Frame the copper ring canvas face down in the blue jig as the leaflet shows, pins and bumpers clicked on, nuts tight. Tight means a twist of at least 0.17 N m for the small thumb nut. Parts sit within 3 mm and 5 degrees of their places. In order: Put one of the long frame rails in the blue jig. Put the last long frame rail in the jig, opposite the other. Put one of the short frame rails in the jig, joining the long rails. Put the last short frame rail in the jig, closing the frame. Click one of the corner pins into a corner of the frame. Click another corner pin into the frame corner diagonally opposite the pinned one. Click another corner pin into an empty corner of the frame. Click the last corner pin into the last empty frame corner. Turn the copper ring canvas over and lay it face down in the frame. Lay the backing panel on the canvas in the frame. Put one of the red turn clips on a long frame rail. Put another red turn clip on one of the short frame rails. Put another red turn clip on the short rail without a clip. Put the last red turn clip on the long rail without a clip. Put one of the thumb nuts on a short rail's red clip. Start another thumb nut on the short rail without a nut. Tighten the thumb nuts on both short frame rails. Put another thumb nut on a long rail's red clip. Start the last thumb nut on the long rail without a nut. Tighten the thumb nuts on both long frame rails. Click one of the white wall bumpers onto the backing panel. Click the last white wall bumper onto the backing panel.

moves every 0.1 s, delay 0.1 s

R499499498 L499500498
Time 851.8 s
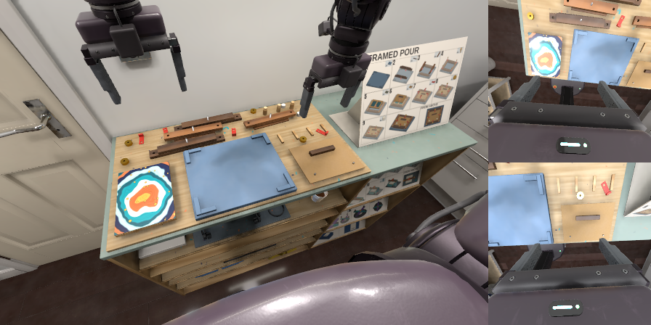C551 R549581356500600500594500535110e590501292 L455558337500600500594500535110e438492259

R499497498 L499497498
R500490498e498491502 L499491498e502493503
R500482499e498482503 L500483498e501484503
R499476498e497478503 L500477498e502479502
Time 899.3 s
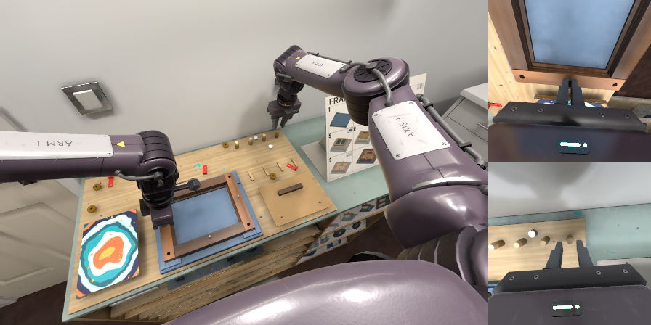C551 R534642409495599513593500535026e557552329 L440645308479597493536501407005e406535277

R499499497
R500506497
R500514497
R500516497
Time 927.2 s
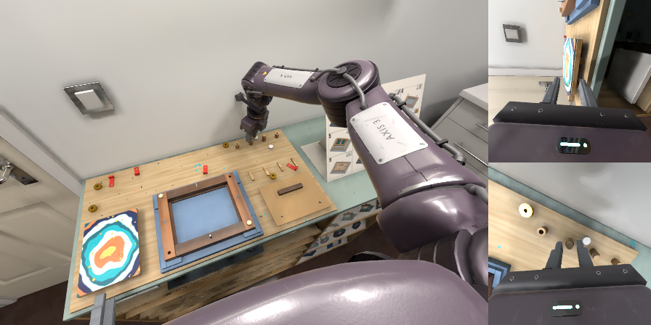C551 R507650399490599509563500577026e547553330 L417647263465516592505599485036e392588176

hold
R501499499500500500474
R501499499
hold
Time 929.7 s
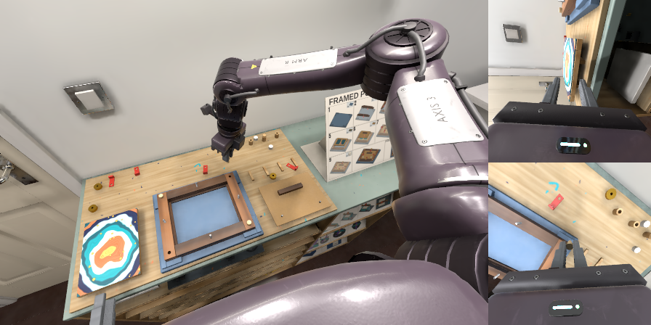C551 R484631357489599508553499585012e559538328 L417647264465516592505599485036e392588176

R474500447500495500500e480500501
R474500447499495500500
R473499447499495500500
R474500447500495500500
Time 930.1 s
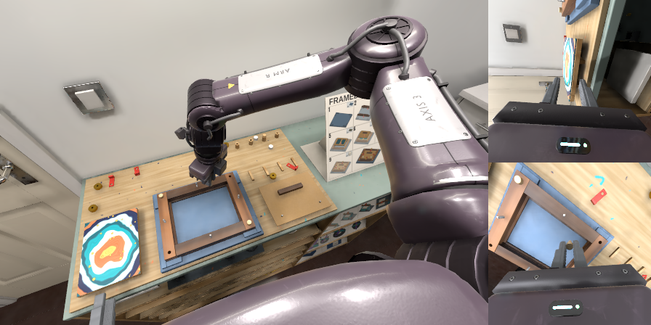C551 R472632334489599507546500589012e551537329 L417647264465516592505599485036e392588176

R474500448500495500500
R474500447500495500500
R475499447500495501500e462500492
R475499448499496501500e461499489
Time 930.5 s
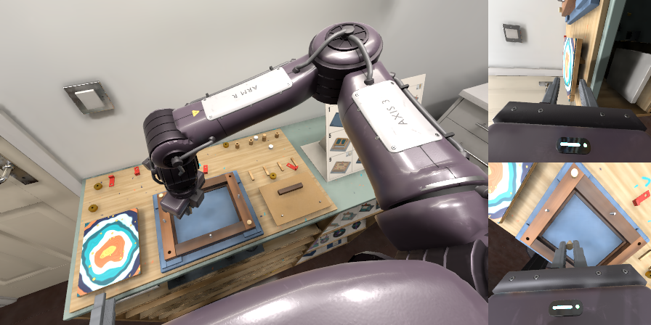C551 R460632310488599506539499592012e537539328 L417647264465516592505599485036e393588176

R476500451499496500500
R479501457500496500500
R487508472
R495514487500499501500
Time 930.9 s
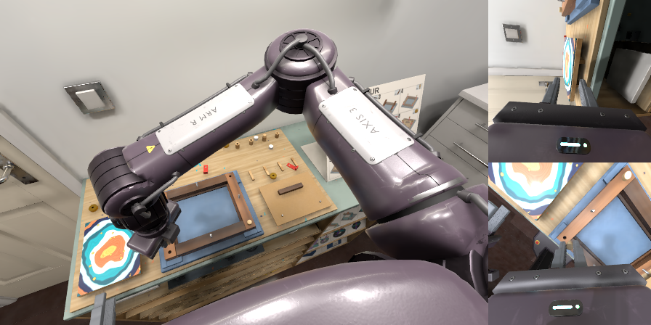C551 R450633291488599505534499594012e520539322 L417647264465516592505599485036e393588177

R500510496
hold
hold
hold
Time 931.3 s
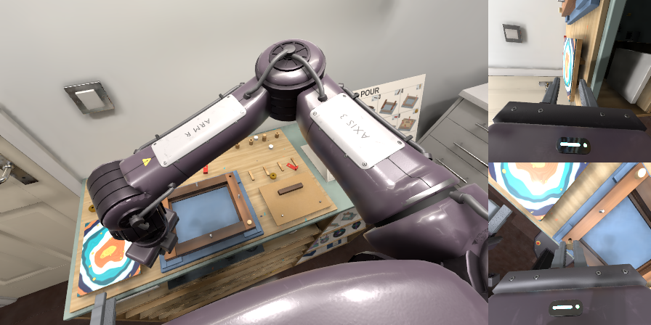C551 R449636289487599505534500594012e517542321 L417647264465516592505599485036e393588176

R501506499
R502512500500500499500
R503513501
R502509501
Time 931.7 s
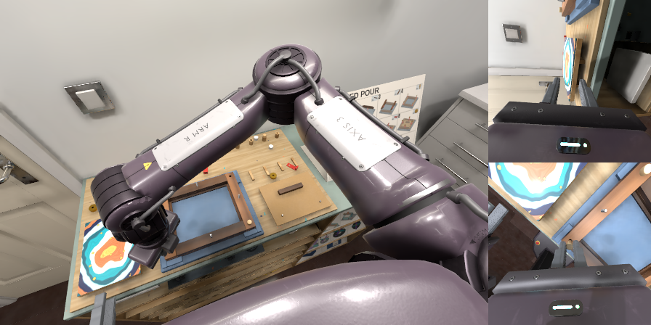C551 R449640289488599505534499594012e516544321 L417647264465516592505599485036e393588177

R502505499
hold
hold
hold
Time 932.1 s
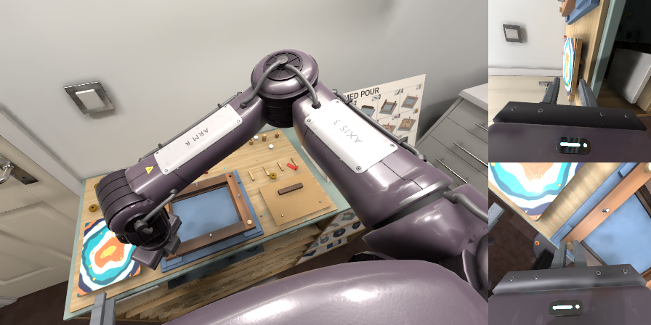C551 R449642289488599505534499594012e516545321 L417647264465516592505599485036e393588177

R501505499
R501510499500500500510
R501508499500500500508
R501504499
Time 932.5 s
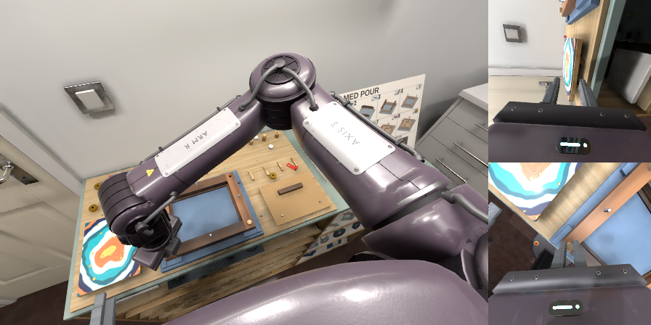C551 R449644289488599505534499594012e515546321 L417647264465516592505599485036e393588177

hold
hold
hold
R501498499
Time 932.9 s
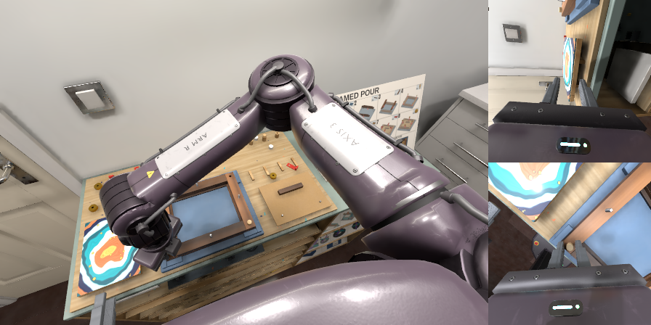C551 R449645289489599505534499594020e515547321 L417647264465516592505599485036e393588177

R502491499499500500500
R502486500499500498500
R502489501498500493500e491491494
R501495500496500489500e484494490
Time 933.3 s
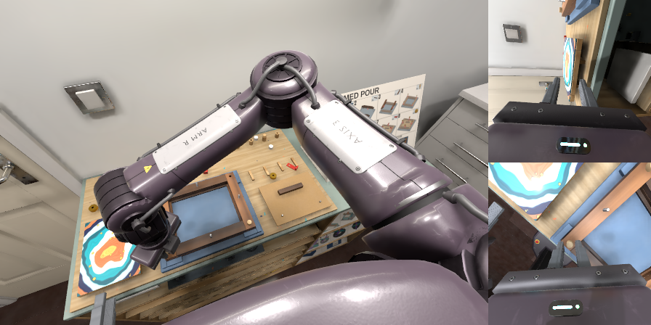C551 R450641289491600504534500594020e515546321 L417647264465516592505599485036e393588177

R501499499497500492500
hold
hold
R503499500500500501480
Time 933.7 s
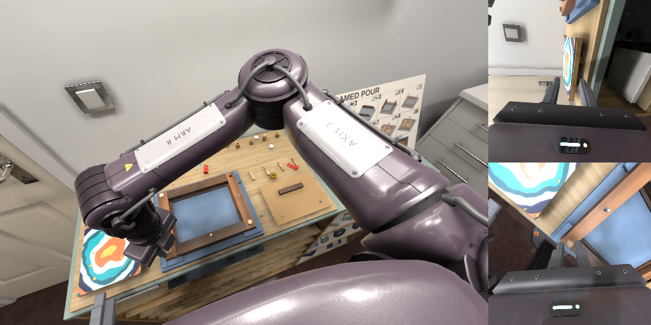C551 R450641289501600500534500594020e512544318 L417647264465516592505599485036e393588177

hold
R501499499500500500500
hold
hold
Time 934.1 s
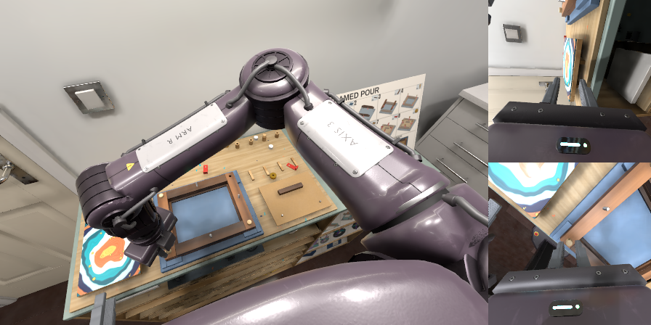C551 R450640289500600500534500594012e512544319 L417647264465516592505599485036e393588177

R501500500
hold
R502504500
R501508499
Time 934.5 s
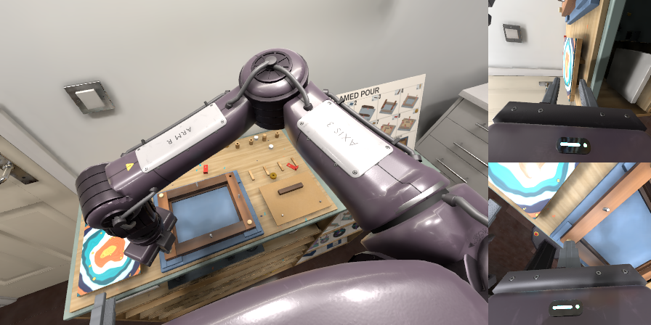C551 R450641289500600500534500594000e512544319 L417647264465516592505599485036e393588177

R501509499
R501509499
R501513499
R501514499
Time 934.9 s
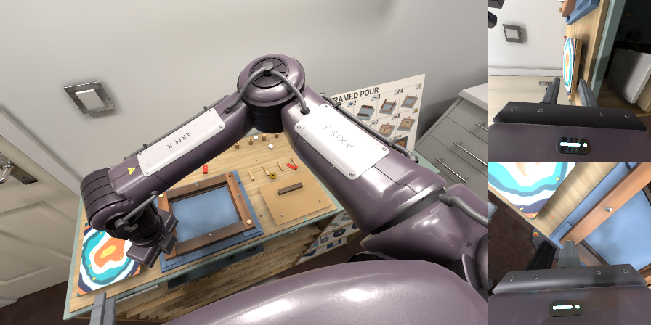C551 R449643290500600500534500594000e511546319 L417647264465516592505599485036e392588177

hold
R501510499
R501503499
R501494499
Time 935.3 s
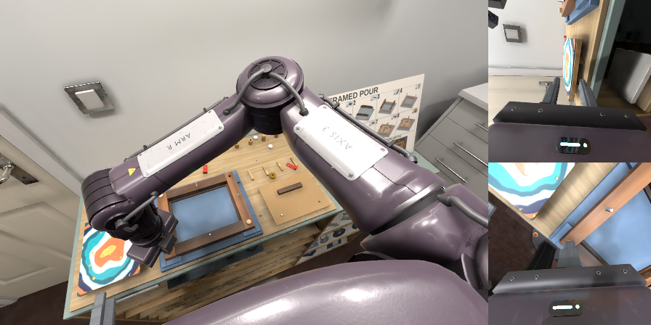C551 R449644290500600500534500594000e510546319 L417647264465516592505599485036e392588177

R501486499
R502481499
R502487499
R502495499
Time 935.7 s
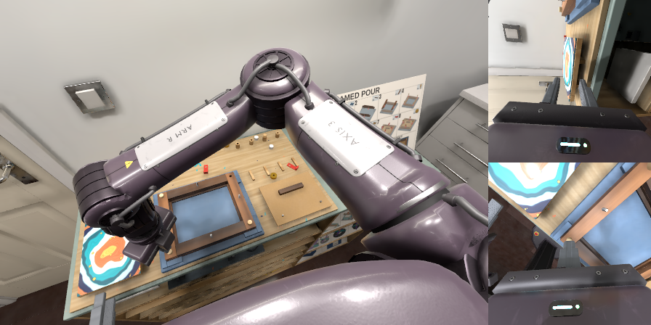C551 R450638289500600500534500594000e512544319 L417647264465516592505599485036e393588177

hold
hold
hold
hold
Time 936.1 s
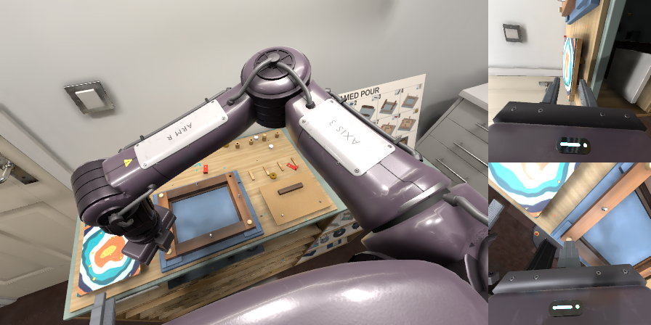C551 R450638289500600500534500594000e512543319 L417647264465516592505599485036e393588177

R502508498
R501516497
R501516498e495507498
R501513500e495504497
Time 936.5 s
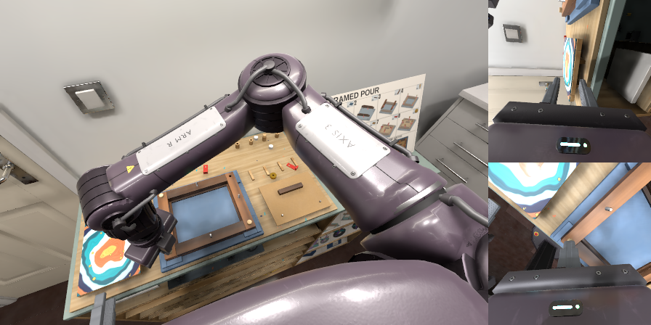C551 R450643289500600500533500594000e511546319 L417647264465516592505599485036e393588177

R501512500
R502514499
R502515499
R502514499
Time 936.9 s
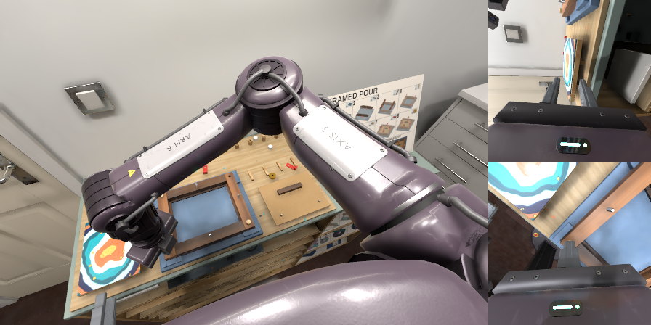C551 R449645290499600501534500594000e509547319 L417648264465516592505599485036e392589178

R502506499
R502496499
R502487499
R502480499
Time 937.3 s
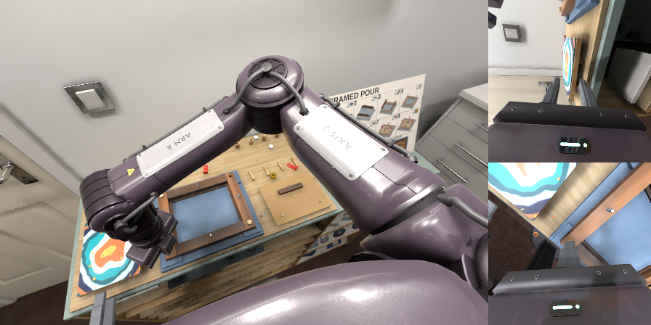C551 R450644289500600500534500594000e511546318 L417648264465516592506599485036e393588177

R503485498
hold
hold
hold
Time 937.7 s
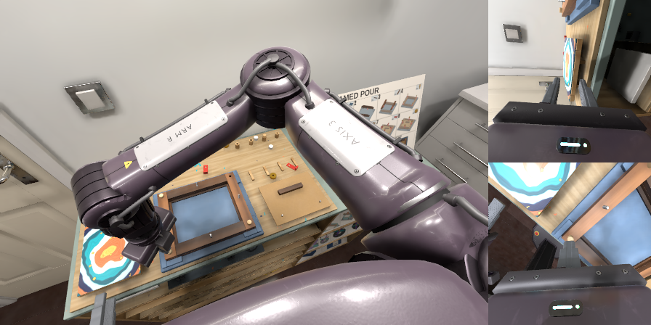C551 R450638289500600500534500594000e512543319 L417647264465516592505599485036e393588177

hold
R501499500
R501503499
R501510499
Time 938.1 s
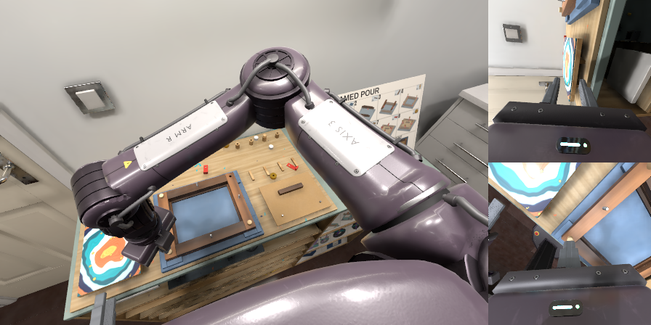C551 R450639289500600500534500594000e512543319 L417647264465516592505599485036e393588177

R502514499
R502513500
R501511500
R501510499
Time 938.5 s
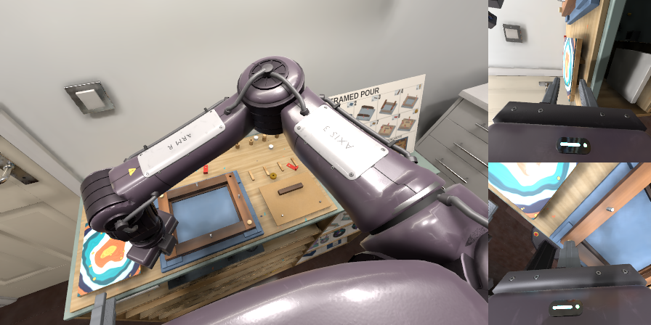C551 R450644289500600500534500594000e511547318 L417647264465516592505599485036e393588177

R501512499
R501517499
R501519499
hold
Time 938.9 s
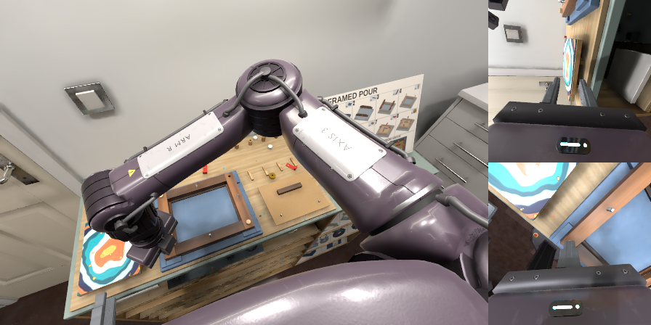C551 R448645290500600501534499594000e509548319 L416648264465516592505599485036e392589178

R502513499e498503499
R502503499
R502493499
R501482499
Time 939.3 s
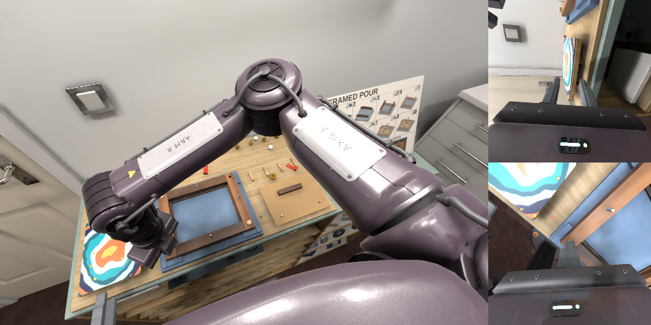C551 R450645289501600500534500594000e510547318 L417649264465516592506599485036e393589177

R502480498
R503489498
hold
R501500500
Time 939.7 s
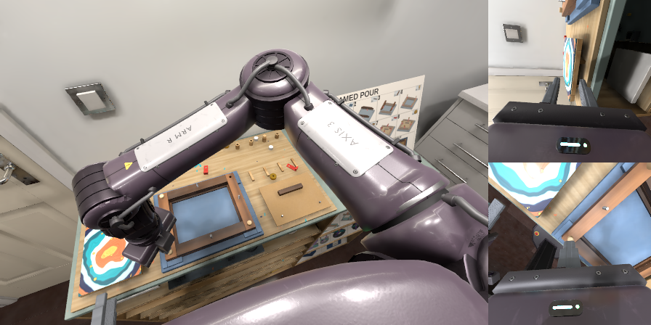C551 R450639289500600500534500594000e511544319 L417648264465516592505599485036e393589177

hold
hold
hold
hold
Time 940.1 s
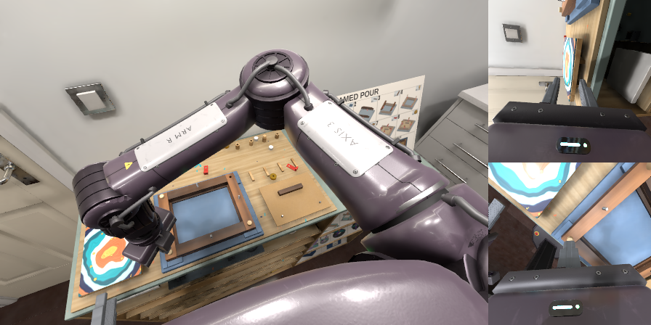C551 R450639289500600500534500594000e512544319 L417648264465516592505599485036e393589177

R502500500
hold
hold
hold
R503487502e501484498
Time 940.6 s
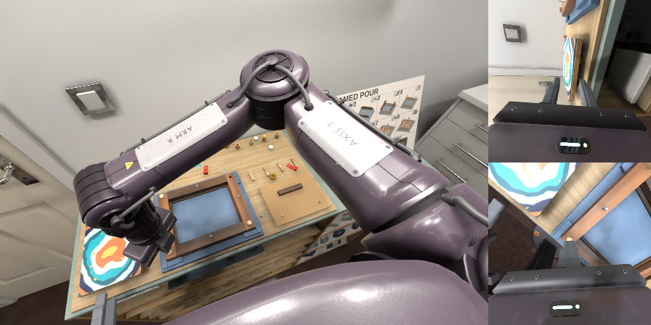C551 R450640289500600500534500594000e512544319 L417648264465516592505599485036e393589177

R507477507500501500526e508474500
R516482523501502501500e521481508
R526493539501503501500
R531498548501504501500
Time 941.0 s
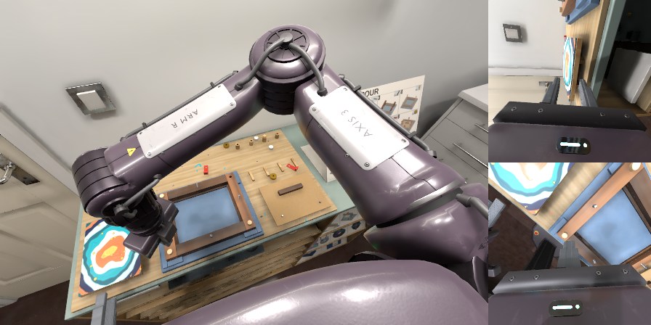C551 R453633294500600501535499594000e517537321 L417648264465516592505599485036e394589177

R532499551501504502500
R532499550501504502500
R532499549501505501500e538495507
R532500549501505501500e534495504
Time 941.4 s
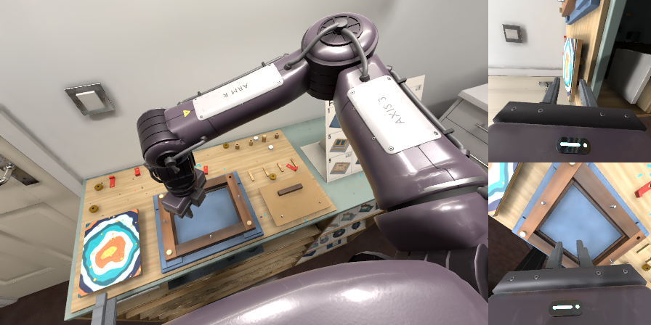C551 R466633316497600502541499591026e535536327 L417648264465516592505599485036e393589176

R532499549501504501500
R532499550501504501500
R532500550502504502500
R533500550502505502500
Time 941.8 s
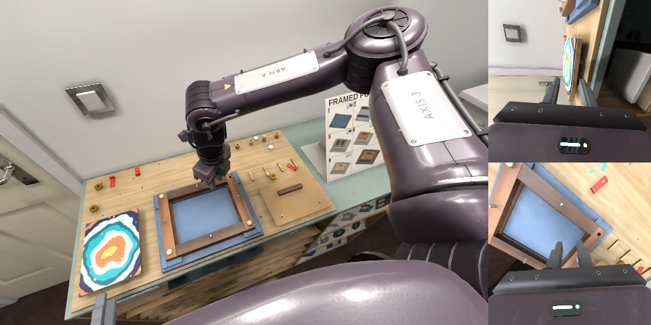C551 R478633335496600503546499589026e551535328 L417648264465516592505599485036e393589177

R533499550501505501500e521499498
R532499550501504501500e514498498
R531499550501504502500
R531499549501505502500
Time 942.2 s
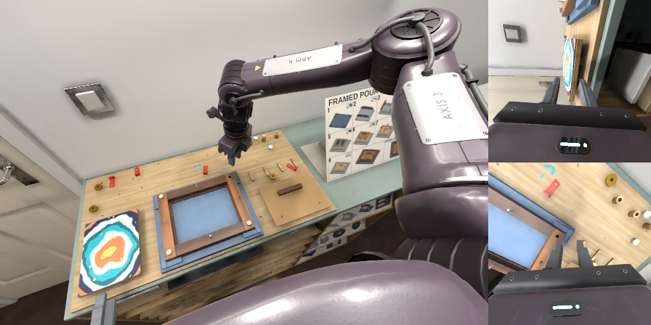C551 R493633360494600505553499585026e560535327 L417648264465516592505599485036e393589176

R531500549501505502500
R532499550502504501500
R532499549502504501500
R530499548501504502500
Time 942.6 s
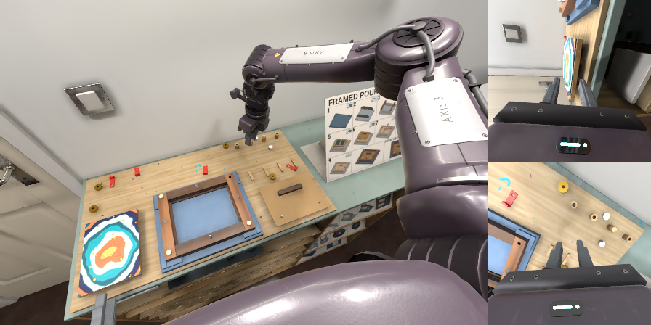C551 R507633383491599507558500581026e563538328 L417648264465516592505599485036e393589176

R529502544501504502500
R521509533501503501500
R514518521501502500500e480526505
R506522509e486526504
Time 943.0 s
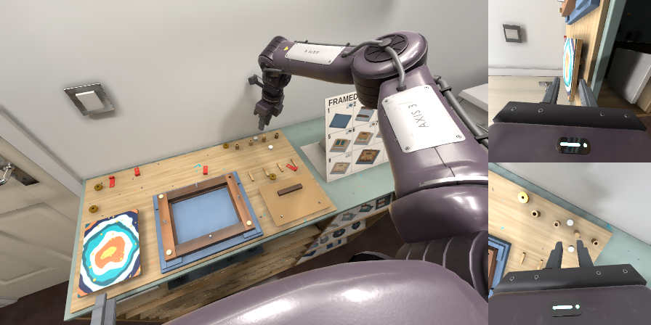C551 R519634402489599508563501578026e556544329 L417648263465516592505599485036e393589176

R503522502501501500500
R501513499
hold
hold
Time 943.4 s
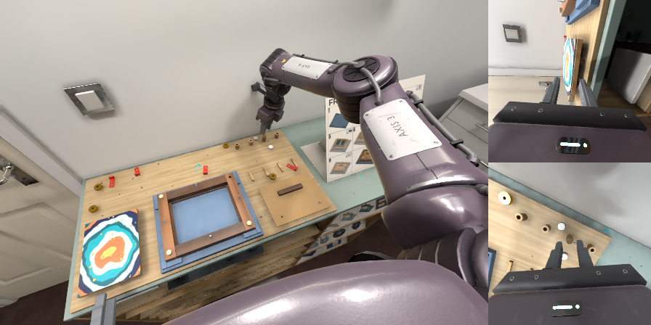C551 R521643404489599509564500577026e553551330 L417648263465516592505599485036e393589176

hold
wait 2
R500499498
hold
hold
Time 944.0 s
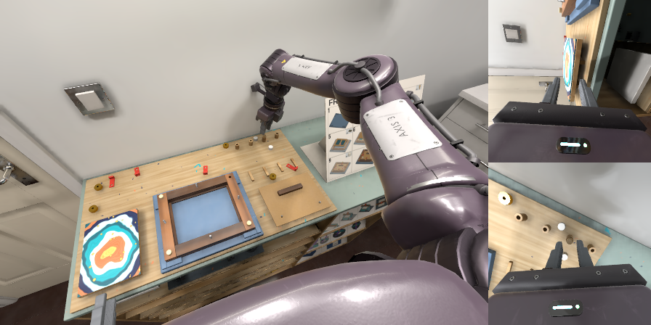C551 R520643404489599509564500577026e553551330 L417648263465516592505599485036e393589176

hold
R501507498 L498502508e501501500
R501515498 L495504517e504503499
R501518498 L493504520e504504498
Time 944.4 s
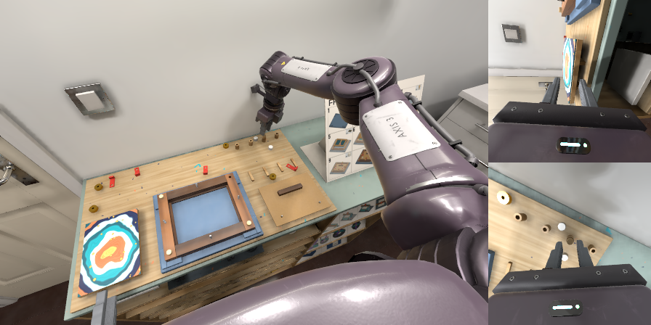C551 R521645404489599509564500577026e553552330 L416649266465516592505599485036e393589176

R501515499500500500474 L494503518e504503497
R501508499 L494501516e504502497
L495499514501500500464e504502497
L497497508e502502498
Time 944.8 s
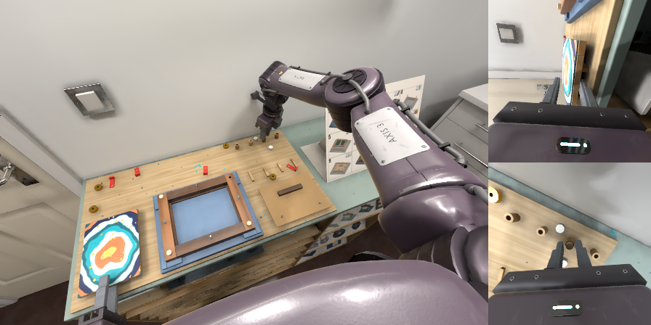C551 R521651404490599509564500577015e551556330 L413650274465516592505599485036e395591175

L499494503502500501500
L500493500502501501500
L500493500502500501500
L500494500502500501500
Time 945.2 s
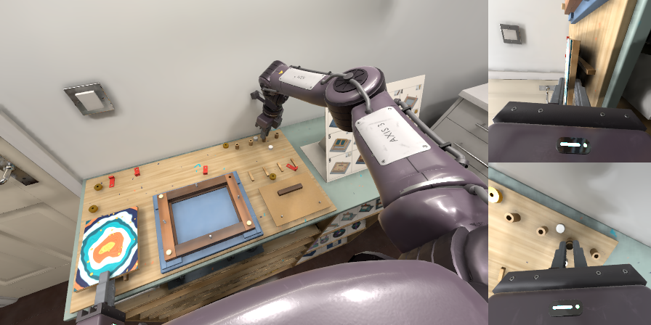C551 R520650404489599509564500577012e551556330 L412648276465513593504599488014e396591174

L501494500502500500500e503500497
L500495500502500500500
hold
hold
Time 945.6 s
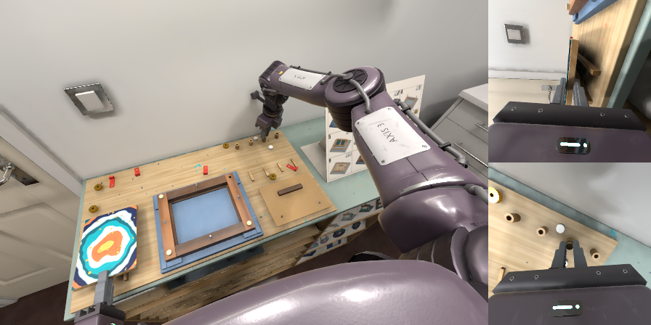C551 R520651404489599509564500577012e551556330 L412646276465511593504599490013e396591173

R501493498 L501499499
R501487498
R501484498
R501482498
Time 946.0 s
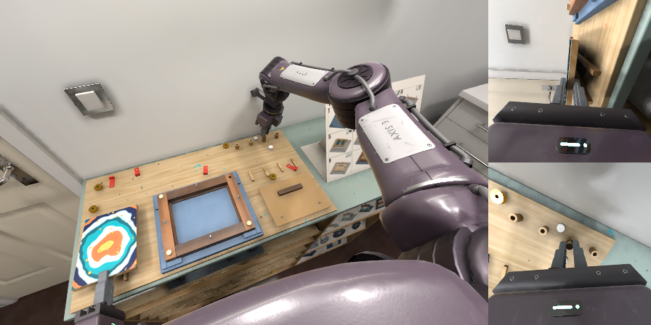C551 R520647404489599509564500577012e552554330 L412646276465511593504599490013e396591173

R500475497
R498470494
R491472483
R483480469
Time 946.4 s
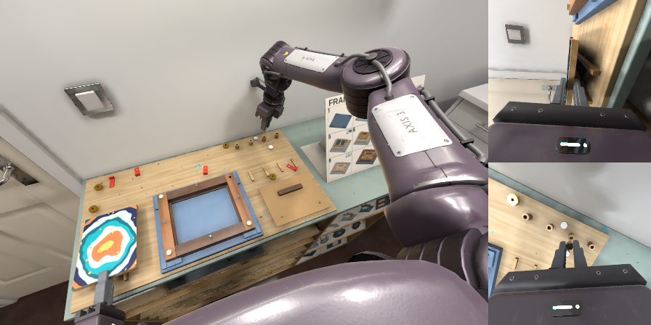C551 R520636403489599509564500577012e555548329 L412646276465511593504599490013e396591173

R475489457e521487496
R470496450e517491496
R468499447e512496497
R468500447e504499499
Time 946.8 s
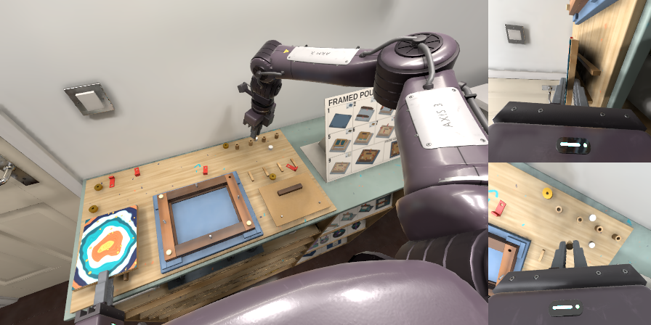C551 R508632384490599509564499577012e565542328 L412646276465511593504599490013e396591173

R468499448e499499500
R468500449e495500501
R470500451
R474501456
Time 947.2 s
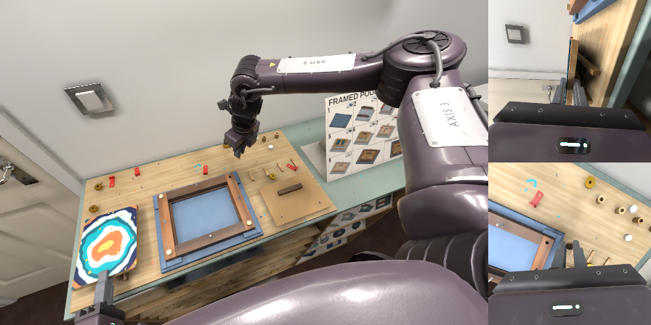C551 R493632362489599509564500577012e566541328 L412646277465511593504599490013e396590173

R483508471
R492514485
R499511495
L501499500501500501500
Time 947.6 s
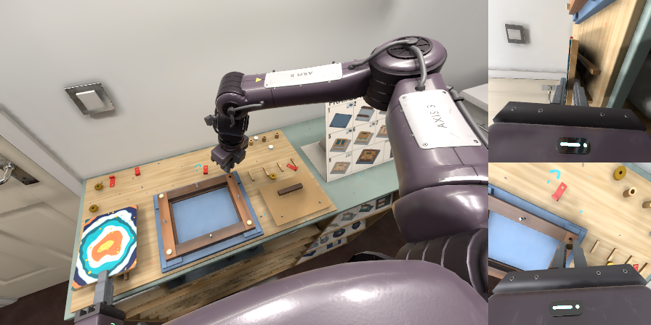C551 R487636351490599509564500577012e562543329 L412646277465511593504599490013e397591174

hold
hold
R502506499
R503513500
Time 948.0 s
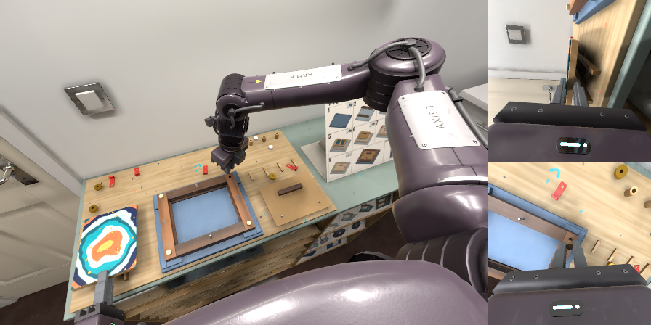C551 R487637351489599509564500577012e562544329 L412646277465510593503599490013e397591173

R503514500
R501510500
R501505499
hold
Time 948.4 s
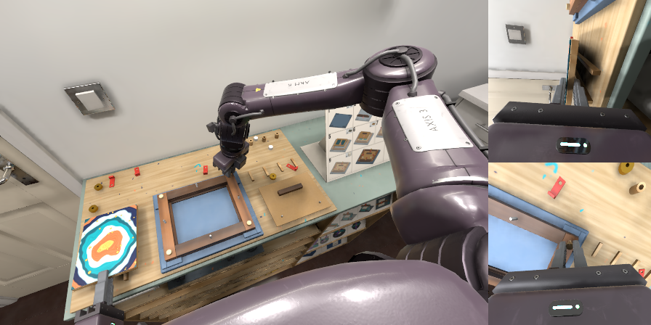C551 R487642351490599509564500577012e562547329 L412646277465510593504599490013e397591173

hold
R501505499
R501510500500500500510
R501509500500500500508e495502501
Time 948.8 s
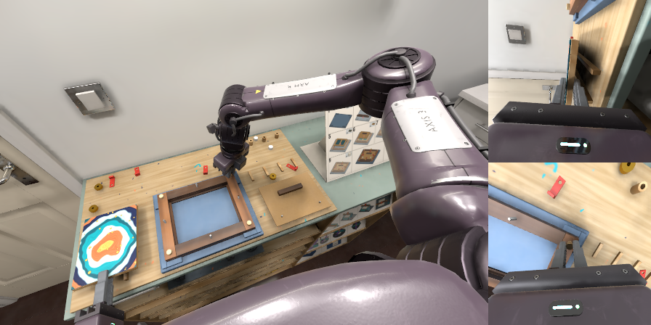C551 R487644351489599509564500577012e562547329 L412646277465510593504599490013e397591174

hold
hold
hold
hold
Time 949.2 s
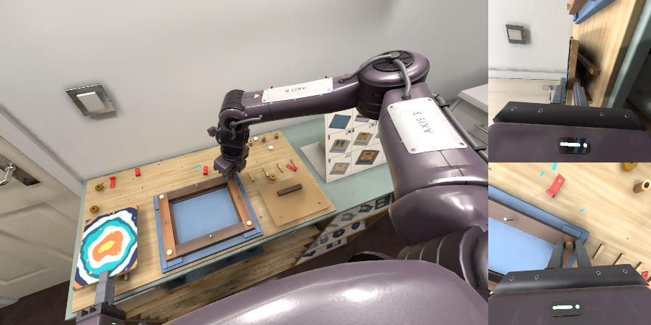C551 R488647352490599509564500577020e561549330 L412647277465510593504599490013e397591174

R501497499
R501491498499500499500
R501486498498500498500
R501489499495500494500
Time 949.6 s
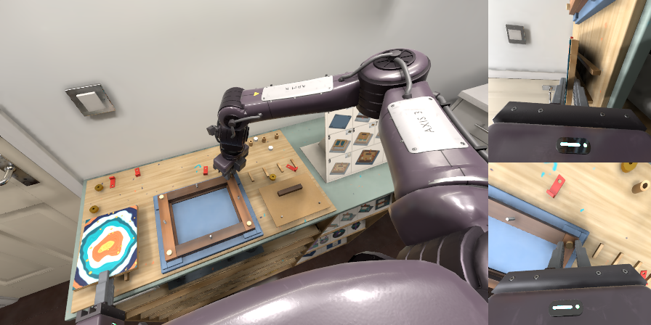C551 R487645351490599508564500577020e561548329 L412647277465510593504599490013e397591173

R501496499493500491500
R500499499495500493500
R501499499
hold
